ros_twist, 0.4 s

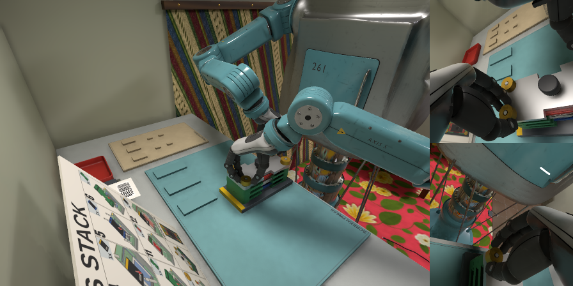R 314 -24 98, 0 0 -100, -87 49 0, 22, tips 14 28 124, 24 64 125, 7 66 125. L 453 28 99, 0 0 -100, -48 88 0, 22, tips 15 -28 124, 24 -64 126, 6 -65 126. Base. Camera 752 323 443, -49 -70 -52, -82 57 0

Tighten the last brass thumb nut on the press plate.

right_twist: {linear: {x: -0.002, y: 0.002, z: -0.002}, angular: {x: -0.01, y: -0.01, z: -2.09}}
right_gripper: {position: 0.002}
right_thumb: {thumb_x: 0.006, thumb_y: 0.049, thumb_z: -0.017}
right_index: {index_x: -0.005, index_y: -0.022, index_z: -0.008}
right_middle: {middle_x: -0.002, middle_y: -0.026, middle_z: -0.010}
left_twist: {linear: {x: 0.002, y: 0.002, z: 0.000}, angular: {x: 0.00, y: -0.01, z: -2.10}}
left_gripper: {position: 0.003}
left_thumb: {thumb_x: 0.002, thumb_y: -0.030, thumb_z: -0.008}
left_index: {index_x: -0.002, index_y: 0.016, index_z: -0.004}
left_middle: {middle_x: -0.002, middle_y: 0.013, middle_z: -0.005}
cmd_vel: {linear: {x: 0.000, y: 0.000}, angular: {z: 0.000}}
